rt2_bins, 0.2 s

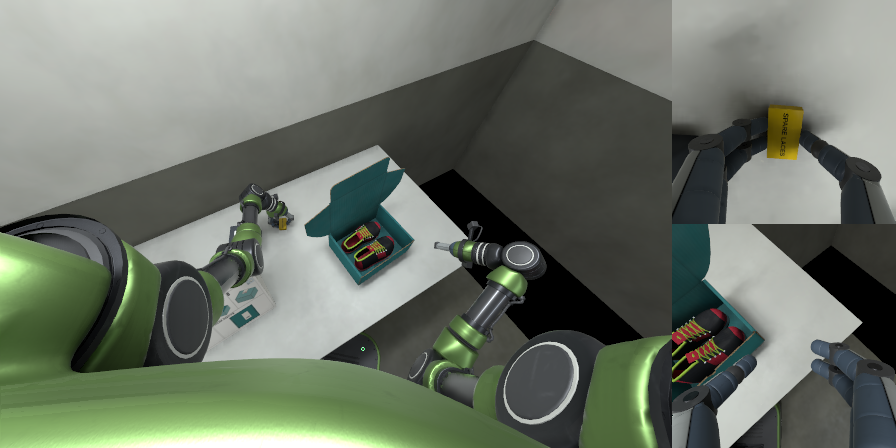R 478 -307 1037, 53 3 -85, 7 -100 1, 59, tips 0 -39 145, 12 37 147, -12 37 146. L 581 359 804, 0 0 -100, 28 -96 0, 30, tips 0 24 145, 12 -24 146, -12 -23 146. Base. Camera 100 13 1723, 49 9 -87, 18 -98 0

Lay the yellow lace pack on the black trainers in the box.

0 128 128 128 128 128 128 135 128 128 128 128 128 128 128 128 128 119 124 151 128 128 128 224 128 128 128 128 128 128 128 128 128 128 128 128
